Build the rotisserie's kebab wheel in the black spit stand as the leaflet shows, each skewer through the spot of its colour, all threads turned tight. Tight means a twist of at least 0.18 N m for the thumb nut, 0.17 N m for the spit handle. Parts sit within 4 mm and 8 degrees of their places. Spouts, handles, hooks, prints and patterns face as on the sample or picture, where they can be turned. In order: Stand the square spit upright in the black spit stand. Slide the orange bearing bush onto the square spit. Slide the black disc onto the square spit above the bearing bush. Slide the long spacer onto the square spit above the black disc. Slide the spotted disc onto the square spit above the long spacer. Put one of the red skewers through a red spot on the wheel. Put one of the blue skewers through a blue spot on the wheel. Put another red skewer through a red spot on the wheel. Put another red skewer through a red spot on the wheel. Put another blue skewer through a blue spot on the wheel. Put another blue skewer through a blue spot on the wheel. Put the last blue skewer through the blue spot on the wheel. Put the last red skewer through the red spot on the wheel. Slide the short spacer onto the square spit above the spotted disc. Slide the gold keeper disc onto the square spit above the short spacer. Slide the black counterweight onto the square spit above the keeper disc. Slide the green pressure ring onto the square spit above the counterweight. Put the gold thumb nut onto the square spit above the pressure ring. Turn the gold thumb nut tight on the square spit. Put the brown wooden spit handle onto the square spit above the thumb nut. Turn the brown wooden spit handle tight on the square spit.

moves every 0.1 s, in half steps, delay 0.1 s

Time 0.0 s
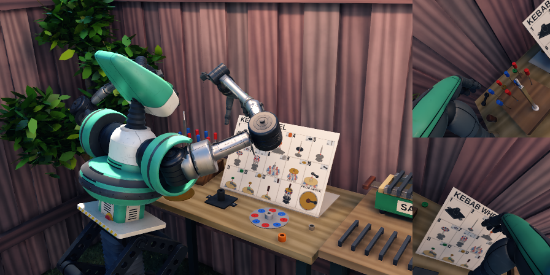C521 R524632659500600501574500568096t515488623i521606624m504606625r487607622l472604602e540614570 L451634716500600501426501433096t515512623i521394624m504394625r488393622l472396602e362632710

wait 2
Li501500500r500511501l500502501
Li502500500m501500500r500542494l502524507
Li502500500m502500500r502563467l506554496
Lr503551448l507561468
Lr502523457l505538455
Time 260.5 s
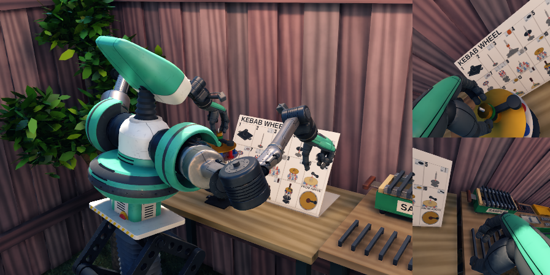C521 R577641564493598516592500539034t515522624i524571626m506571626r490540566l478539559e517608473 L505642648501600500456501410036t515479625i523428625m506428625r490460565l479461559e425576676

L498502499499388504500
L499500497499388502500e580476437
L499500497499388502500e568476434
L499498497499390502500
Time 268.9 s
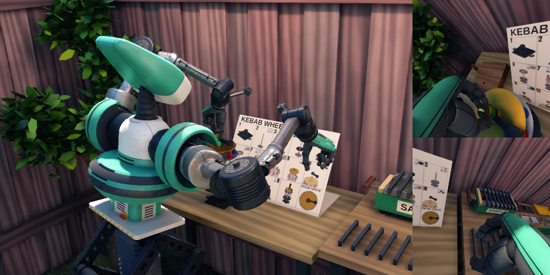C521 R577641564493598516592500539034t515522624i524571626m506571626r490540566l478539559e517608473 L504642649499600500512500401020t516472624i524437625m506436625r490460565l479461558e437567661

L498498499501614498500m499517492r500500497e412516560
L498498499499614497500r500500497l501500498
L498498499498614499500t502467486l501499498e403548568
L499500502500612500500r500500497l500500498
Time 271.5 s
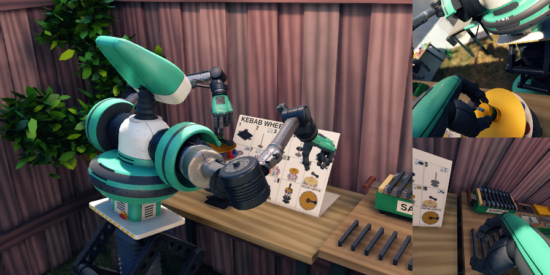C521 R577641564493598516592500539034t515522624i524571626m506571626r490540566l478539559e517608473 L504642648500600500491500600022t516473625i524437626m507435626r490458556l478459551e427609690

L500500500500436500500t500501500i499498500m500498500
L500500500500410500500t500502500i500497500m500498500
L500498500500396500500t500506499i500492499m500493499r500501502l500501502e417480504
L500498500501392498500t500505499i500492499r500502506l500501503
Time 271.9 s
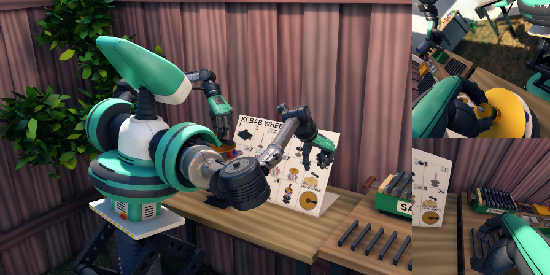C521 R577641564493598516592500539034t515522624i524571626m506571626r490540566l478539559e517608473 L504642648499600501438499578029t516476625i524432625m507431626r490458557l478459552e413606691

L498498499499394497500t500503500i500495500m500497500
L499500497498396499500i500499500l501501505e459464489
L501498498500396500500t500499500r500500502
L503498499500396500500i500501500r500500502l501501504
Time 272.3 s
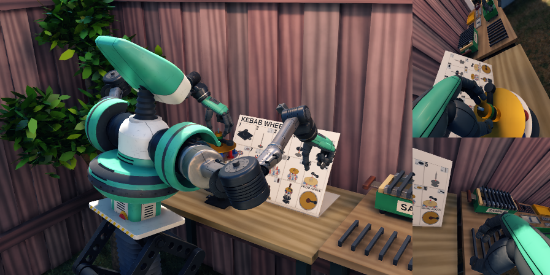C521 R577641564493598516592500539034t515522624i524571626m506571626r490540566l478539559e517608473 L504642648500600500401500515036t515479624i524428625m507428626r490460562l479460557e405599689

L502498501500394500500r500500502l500500502e531440480
L500498500500392500500r500500502l500500502
L500498500502390501500r500500502
L502500501502390501500e591436458
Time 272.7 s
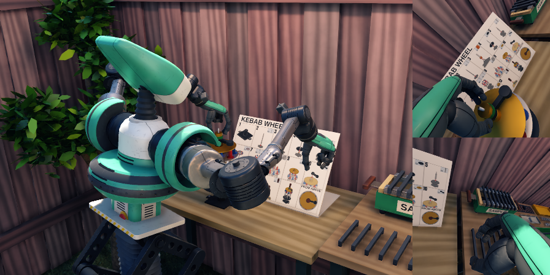C521 R577641564493598516592500539034t515522624i524571626m506571626r490540566l478539559e517608473 L504642648500600499418500443035t516478624i524428625m507428626r490460565l479461559e414587684

L502500501502390501500
L500500500501390503500e596452445
L498500499501390503500
L499500497501392503500e582462433
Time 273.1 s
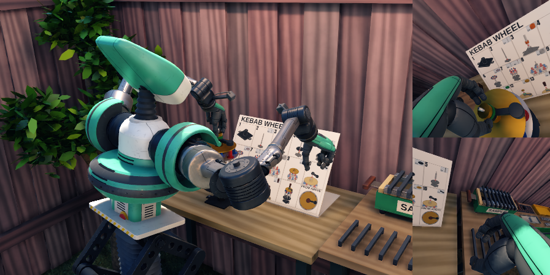C521 R577641564493598516592500539034t515522624i524571626m506571626r490540566l478539559e517608473 L504642649501600500482501402035t516478624i524428625m507428626r490460566l479461560e433577674

L499500497499392504500e569452417
L501498498499390502500e559464426
L501498498500390500500
L498500499499392502500e547500460
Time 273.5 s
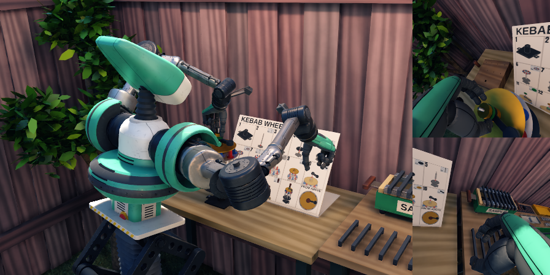C521 R577641564493598516592500539034t515522624i524571626m506571626r490540566l478539559e517608473 L505642648501600501557500418035t516478624i524428625m507428626r490460566l479461560e446571661

L497500501499404502500e534496462
L499498502500418500500e523476440
L500500500500448500500e513474443
L500496500500478500500
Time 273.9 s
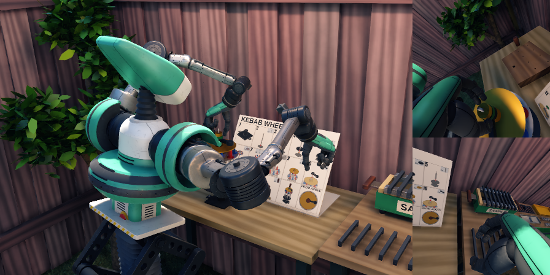C521 R577641564493598516592500539034t515522624i524571626m506571626r490540566l478539559e517608473 L504642649500600501593501463035t516478624i524428625m507428626r490460566l479461560e451567650

hold
hold
L500500500500504500500i500501500m499503499
L501498498500506500500t499496500i500504500m499506499
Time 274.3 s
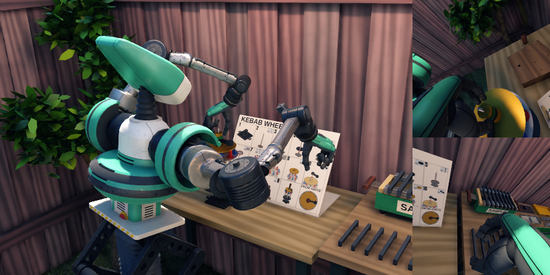C521 R577641564493598516592500539034t515522624i524571626m506571626r490540566l478539559e517608473 L504642649500600501593501464034t516478624i524428625m507429625r490460566l479461560e451567649

L499498497500508500500i500504500m500505500
L498500499500510500500i500504500m500504500
L500500500500516500500t500497500i500504500m500504500
L499500502500526500500t500497500i500504500m500505500
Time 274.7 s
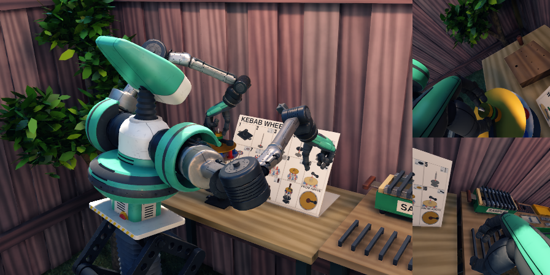C521 R577641564493598516592500539034t515522624i524571626m506571626r490540566l478539559e517608473 L504642649500600501590501457025t515474624i524433625m506434625r490460566l479461560e450567649

L499500502500558500500t500501500i500504500m500499500
L500500500500592500500i500505500m500499500e463492529
L500500500500610500500t500499500i500501500m500501500
L500500500498614499500t501486497i499504499m500508498r500500499l500500499e442508561
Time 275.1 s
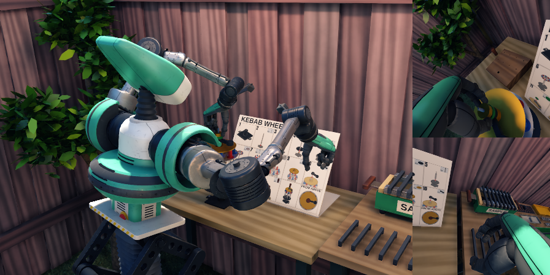C521 R577641564493598516592500539034t515522624i524571626m506571626r490540566l478539559e517608473 L504642649500600500552501415025t515475624i524437626m506435626r490460566l479461560e444565654

L500500500500614500500t502473492i498510496m500513495r500500497l500500497
L500500500501614498500t503466487i498516494m499517492l501500497
L498498499501614498500r500500497
L498498499500612500500i498516494m499517492r500500497l501499498e409528563
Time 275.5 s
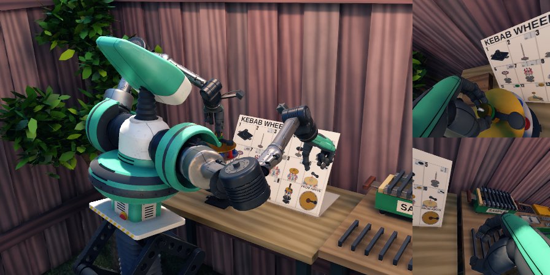C521 R577641564493598516592500539034t515522624i524571626m506571626r490540566l478539559e517608473 L505642648500600500472500404019t516471624i524438625m506437625r490460563l479461557e429569668

L497498501500600500500t502468487l500500498
L499498502500588500500r500500497l500500498
L500498500498582499500l500500498e433550545
L500500500498580499500r500499497l500499498
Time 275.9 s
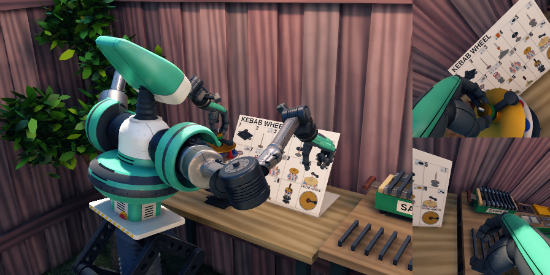C521 R577641564493598516592500539034t515522624i524571626m506571626r490540566l478539559e517608473 L504642648500600500418500442019t516471624i525438625m506436625r490460560l479460554e413577678

L499498502498580499500
L499498502498580499500m499518492r500499498l500499498
L499500502500580500500e467550524
L499500502500580500500
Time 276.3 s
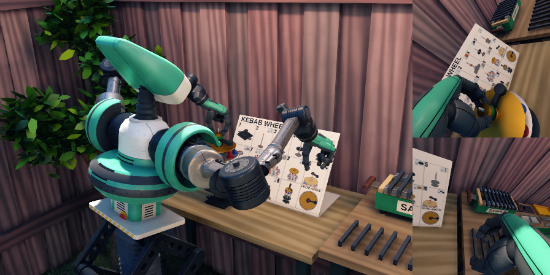C521 R577641564493598516592500539034t515522624i524571626m506571626r490540566l478539559e517608473 L504642648500600500400500496019t516471624i525438625m507436625r490459557l478459552e404589685

L499498502498580499500r499499499l500499499
L500498500498580499500
L499500502497580501500e527534515
L500500500497582501500
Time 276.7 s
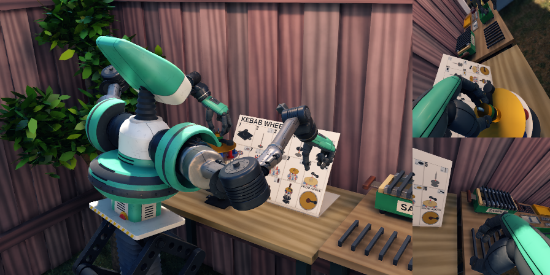C521 R577641564493598516592500539034t515522624i524571626m506571626r490540566l478539559e517608473 L504642648500600501414500551019t516471624i525438625m507436625r490458556l478458551e405597689

L500500500497582501500
L500500500499582502500e560522506
L500500500499582502500
L501500498500580500500e568510496
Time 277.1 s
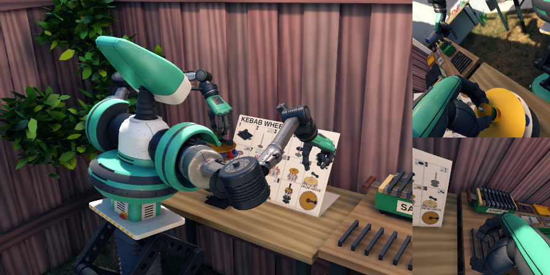C521 R577641564493598516592500539034t515522624i524571626m506571626r490540566l478539559e517608473 L504642648500600501456499590019t516471624i525438625m507436625r490458556l478458551e416602690

L501500498498572499500
L500498500500558500500
L500498500499534502500
L500498500499514502500
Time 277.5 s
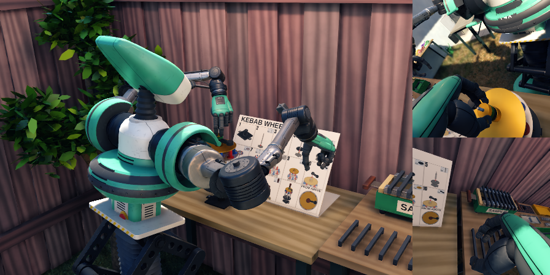C521 R577641564493598516592500539034t515522624i524571626m506571626r490540566l478539559e517608473 L504642648500600500496500600019t516471624i525438625m507436625r490458556l478458551e427604689

hold
hold
hold
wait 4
L499498497500496500500t501483495i498508498m499509497
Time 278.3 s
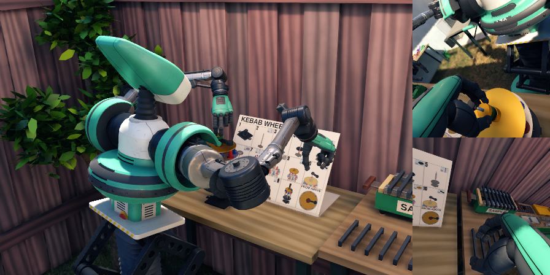C521 R577641564493598516592500539034t515522624i524571626m506571626r490540566l478539559e517608473 L504642648500600500497500600019t516471624i525438625m507436625r490458556l478458551e427604689

L499498497500492500500t501500500i500501500m500501500
L501498498500482500500t500501500i500499500m500499500
L500498500500468500500t500501500i500498500m500498500e470490506
L500498500503438499500t500501500i500498500
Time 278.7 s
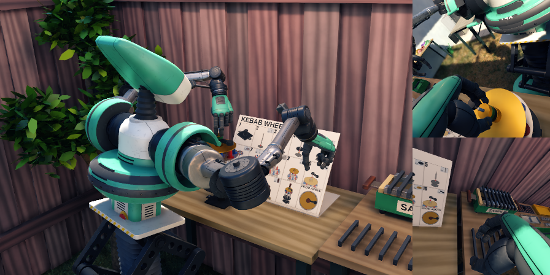C521 R577641564493598516592500539034t515522624i524571626m506571626r490540566l478539559e517608473 L504642648499600500484500599024t515474625i525437625m507435626r490458556l478458551e424603689

L499498502503408499500t501501500i500497500m500497500e421480504
L498500499500394500500t500505500i500492500m500494500r500501504l501502502
L498498499498392499500t500504500i499492500l500501503e422468491
L500498500499396497500i499495500m500497499r501503504l501502505
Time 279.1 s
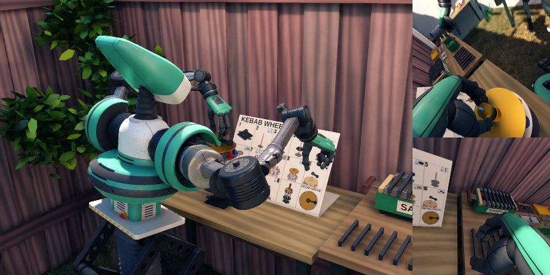C521 R577641564493598516592500539034t515522624i524571626m506571626r490540566l478539559e517608473 L504642648499600500424499565034t515478624i525429625m507429626r490459559l478459553e408598689

L500498500501400498500i499499500r500501505l500501504
L501498498500402500500e482446476
L501498498500402500500t500499500r500499503l500500502
L501498498500398500500r500500502
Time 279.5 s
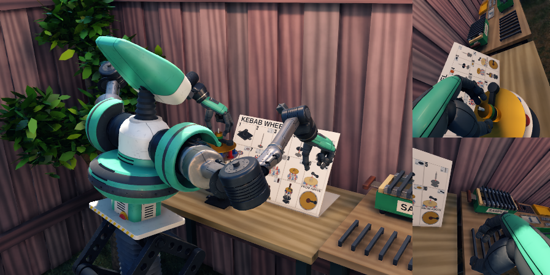C521 R577641564493598516592500539034t515522624i524571626m506571626r490540566l478539559e517608473 L504642648500600500400500500035t515479624i524428625m507428625r490460564l478460557e403588685

L503498499500394500500r500500502l501500502e547426460
L502500501500390500500
L502500501502390501500e583424440
L500500500502390501500
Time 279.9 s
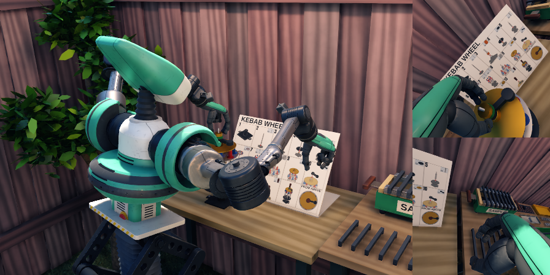C521 R577641564493598516592500539034t515522624i524571626m506571626r490540566l478539559e517608473 L504642648501600500428500431034t515478624i524428625m507428625r490460566l479460559e415574675

L500500500501390503500e593448431
L500500500499390502500
L500500500499390502500e588478438
L498500499499390502500
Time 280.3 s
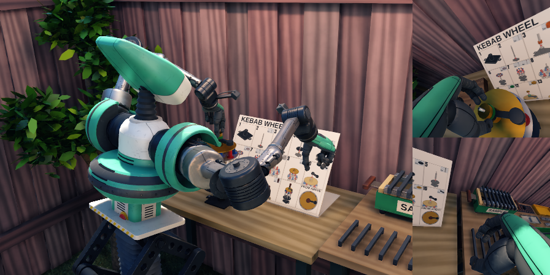C521 R577641564493598516592500539034t515522624i524571626m506571626r490540566l478539559e517608473 L504642649501600500497500400034t515478624i524428625m507428625r490460566l479460559e433566662

L499500497499390502500
L499502497499392502500e566512463
L501500498499392502500
L500498500499400502500
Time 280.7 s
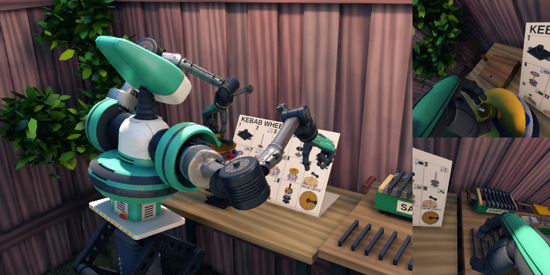C521 R577641564493598516592500539034t515522624i524571626m506571626r490540566l478539559e517608473 L504642649501600501569500428034t515478624i524428625m507428625r490460566l479460559e447567655

L498500499499414502500e530504473
L497500501500442500500e518488460
L500498500500474500500
hold
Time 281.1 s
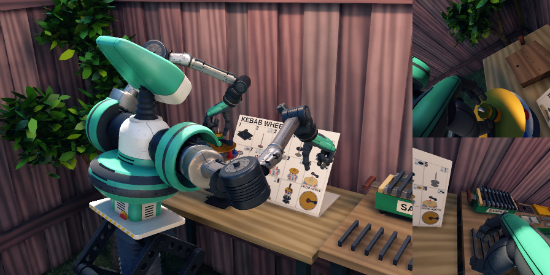C521 R577641564493598516592500539034t515522624i524571626m506571626r490540566l478539559e517608473 L504642649500600501593501464034t515478624i524428625m507428625r490460566l479460559e451567649

L498500499500500500500
hold
Lt500499500
L500498500500502500500t500495500i500505500m500504500
L500498500500504500500
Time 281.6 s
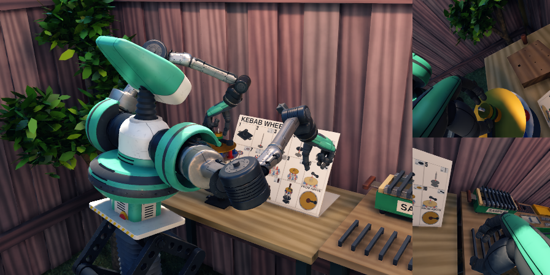C521 R577641564493598516592500539034t515522624i524571626m506571626r490540566l478539559e517608473 L504642649500600501593501464034t515477624i524428625m507429625r490460566l479460559e451567649

L500500500500506500500t500495500i500505500m500504500
L500500500500508500500t500495500i500505500m500505500
L500500500500514500500t499500500i500505500
L500500500500520500500t499499500i500501500m499500500
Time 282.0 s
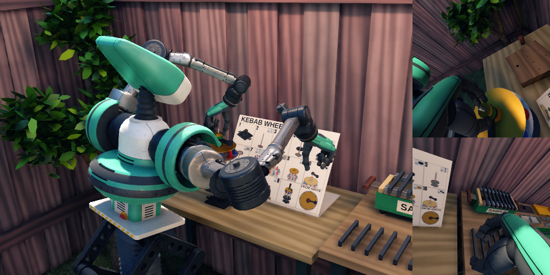C521 R577641564493598516592500539034t515522624i524571626m506571626r490540566l478539559e517608473 L504642649500600501591501460024t516473625i524434626m507434625r490460566l479460559e450567649

L500500500500536500500t501486496i499506498m499505498r500499499l500500499
L500500500500558500500t502472490i498511496m499510495r500500497l500500497e480496518
L500500500500574500500t503466485i497516494m500515493
L497498501500578500500t501476491i498512496m500511496r500500497
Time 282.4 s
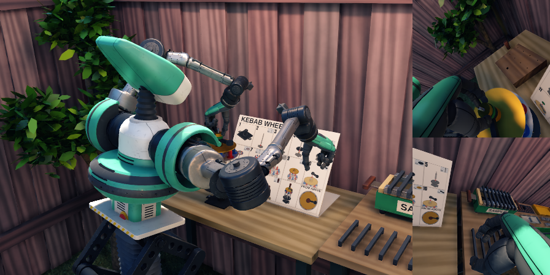C521 R577641564493598516592500539034t515522624i524571626m506571626r490540566l478539559e517608473 L504642648500600501574501433020t517470624i524436625m506435625r490460564l479460557e447566652

L497498501500578500500t500479493i499511497m500510497r500500497l501499498e461502539
L500498500500578500500t499479493l501499498
L499498502500578500500t498478492m500509496r500500497l501499498
L500498500500578500500l500500498
